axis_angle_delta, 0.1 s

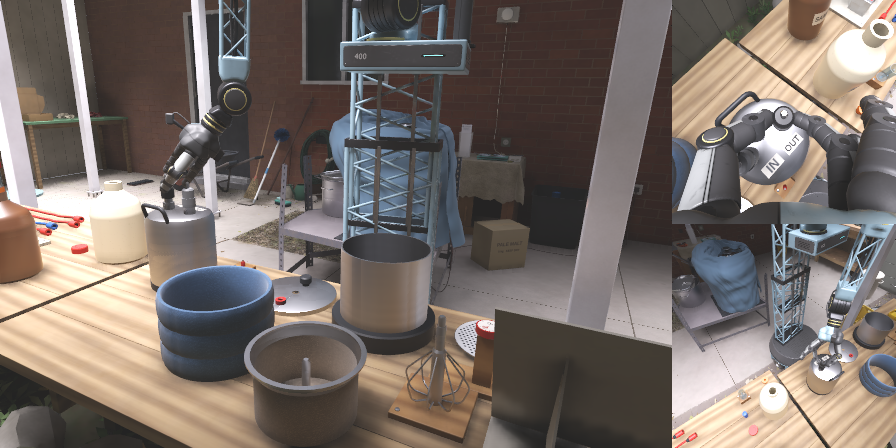R 540 -461 268, 28 -57 -77, -90 -44 0, 22, tips 0 -25 174, 30 105 171, 0 20 177, -30 105 171. Camera 1492 297 507, -91 -29 -29, -31 95 1

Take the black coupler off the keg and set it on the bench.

position: -0.1 0.1 1.7; gripper: 0.7; thumb: 0.0 3.0 -1.4; index: 0.0 -0.6 0.4; middle: 0.0 -4.3 -2.4; ring: 0.0 -0.6 0.4
